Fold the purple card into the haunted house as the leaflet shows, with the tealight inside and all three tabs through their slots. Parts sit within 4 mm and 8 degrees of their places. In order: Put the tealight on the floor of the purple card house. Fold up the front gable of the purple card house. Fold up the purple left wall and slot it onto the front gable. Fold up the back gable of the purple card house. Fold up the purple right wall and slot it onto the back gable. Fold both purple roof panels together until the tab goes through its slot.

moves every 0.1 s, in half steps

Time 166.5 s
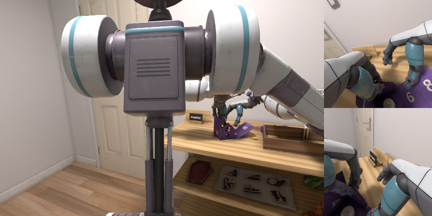C514 R603594538452587489466494594090t521502653i530613655m505613655e647557409 L586590527519598506518503402000t523448650i529431653m506430654e467524510

R464538495512506516500
R465538494
R469532496501500502500
R472530496
R481522494
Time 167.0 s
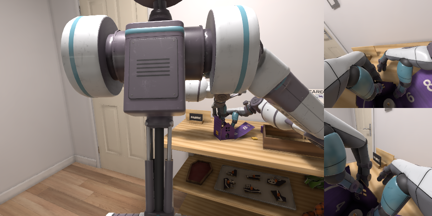C514 R594603537446584495469486594090t521502653i530613655m505613655e643564404 L586591527519598506518503402000t523448650i529432653m506430654e467524510

R488514494
R492506496
R495504496
hold
hold
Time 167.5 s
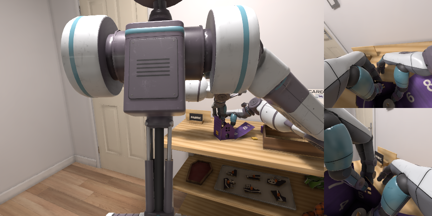C514 R592604536446584495469486594090t521502653i530613655m505613655e643565403 L586591527519598506518503402000t523448650i529432653m506430654e467524510

hold
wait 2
R505498504
R512494509
R524482512
R534470512
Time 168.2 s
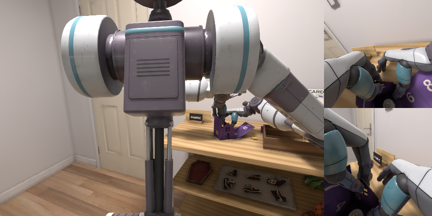C514 R594602537446584495469486594090t521502653i530613655m505613655e643564404 L586591527519598506518503402000t523448650i529432653m506430654e467524510

R543462510496500495500
R547460510491498492500
R545462506485494484500
R544466505479490478500
R541468504475490474500
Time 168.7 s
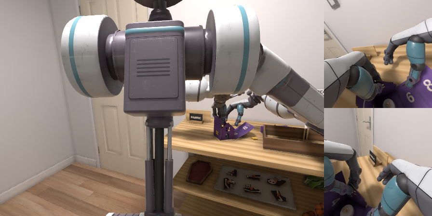C514 R605593538455588485465498594090t521502653i530613655m505613655e648555411 L586590527519598506518503402000t523448650i529432653m506430654e467524510

R542472503474490472500
R540480500474490469500
R540490497473488470500
R536500495474488472500
R535506494474488472500
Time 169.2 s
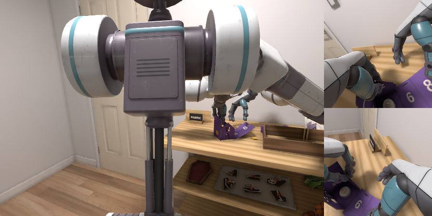C514 R616589537479590462460528587090t521502653i530613655m505613655e650545424 L586591527519598506518503402000t523448650i529432653m506430654e467524510

R534510492476490471500
R537510492476490471500
R537512492474490472500
R532516493476488475500
R522522493483490480500
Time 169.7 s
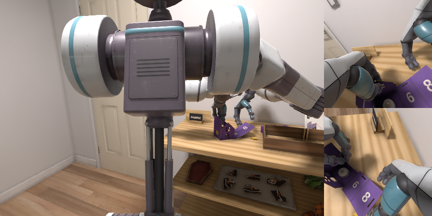C514 R626592533505581441463556574090t521502653i530613655m505613655e647541435 L586591527519598506518503402000t523448650i529432653m506430654e467524510

R512530493490494487500
R507530490
R504524485499498498500
R503514480
R502508476
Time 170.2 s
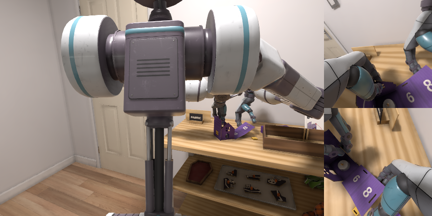C514 R628596530510579439464560571090t521502653i530613655m505613655e647542435 L586591527519598506518503402000t523448650i529432653m506430654e467524510

R502506479
R499500486
R496484491
R488468494e510484497
R482460496
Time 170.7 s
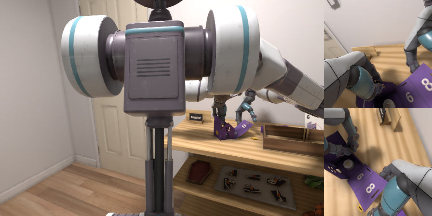C514 R626593526510579439464560571090t521502653i530613655m505613655e649540431 L586591527519598506518503402000t523448650i529432653m506430654e467524510

R480462497500502500500
R476464495502506506500
R473468490503514510500
R471478484505522516500
R473486480507528522500
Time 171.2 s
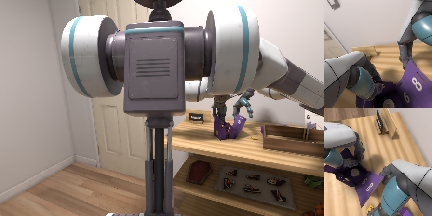C514 R619585524497581441467555577091t521502653i530613655m505613655e652538428 L586591527519598506518503402000t523448650i529432653m506430654e467524510

R475494474509530526500
R477498470510530527500
R480506467510530527500
R484510469509528526500
R493508480506518518500i500499499
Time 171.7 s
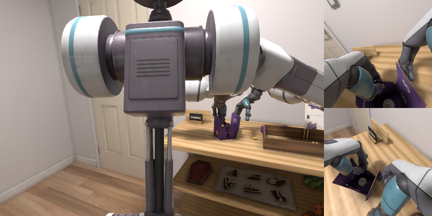C514 R613585517469582452476543587091t521502653i530613655m505613655e658538410 L586591527519598506518503402000t523448650i529432653m506430654e467524510

R498504494503508508500
hold
Ri500501500
hold
R502502499i500501501
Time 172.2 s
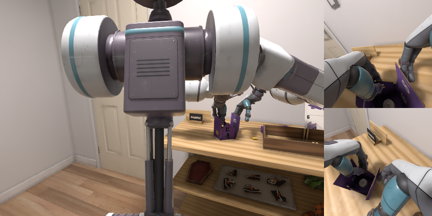C514 R612585517465582454478541589091t521502653i530613654m505613655e658537407 L586591527519598506518503402000t523448650i529432653m506430654e467524510

R499502498 L500512497501500502500
R496504495498500501500 L502512496504500502500e504516495
R494506495 L501512494506500501500e504526492
R490506497 L502512493506500501500e502530489
R490504500 Le501524492
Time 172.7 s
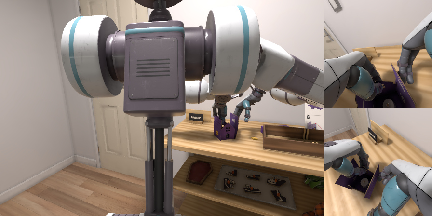C514 R610586515464581454478541589091t521502653i530613655m505613655e658537406 L586591526518598511518507402000t523448650i529432653m506430654e467527509

R493504500 L501510502498500501500
R496504501 L499510506493500500500
L499510508492500499500
R497500502 L500510507492500499500
Ri501500499 L500510507492500499500
